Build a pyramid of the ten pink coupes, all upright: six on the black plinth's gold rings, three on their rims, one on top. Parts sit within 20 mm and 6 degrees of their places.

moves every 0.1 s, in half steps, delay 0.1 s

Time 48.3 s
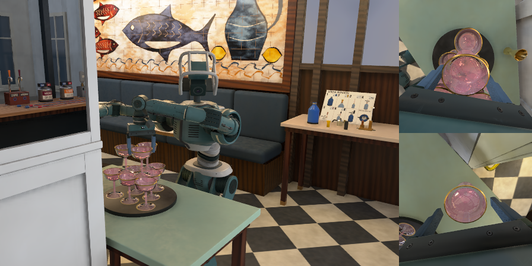C515 R345649678500600499464501593110e370594749 L434617600500600498407499463092e508576592

R500518500500500500477 L500510502500500500518
hold
hold
hold
hold
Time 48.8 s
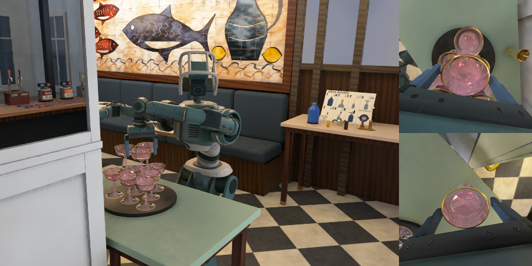C515 R345652678500600499464501593102e370596749 L434619600500600498407499463110e508577591

R500500500
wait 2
R500500500500500500492
R500496500 L500496500
R500486500 L500490500
R500462498 L500476500
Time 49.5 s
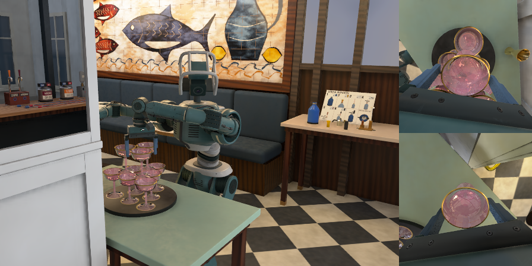C515 R345652678500600499464501593094e370596749 L434619600500600498407499463110e508577591

R500436498e502476498 L502462500
R500406500e501468492 L508450497
R502386500e503464492 L520446496
R506380495e502460482 L539458492
R515386488 L557474488e557476492
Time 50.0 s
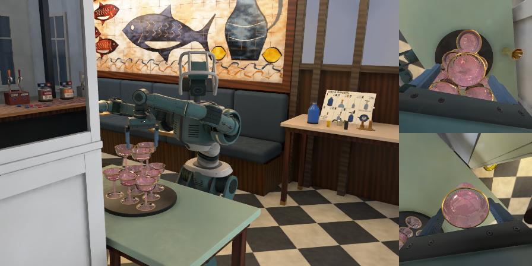C515 R345632678500600499464501593094e371589748 L436609600500600498407499463110e509573593

R533402472 L569488485e571480490
R554418456 L577494486502500500500e577494486
R572434442 L579498485
R583446433e510452445 L581498483
R591452428e518444444 L581498483
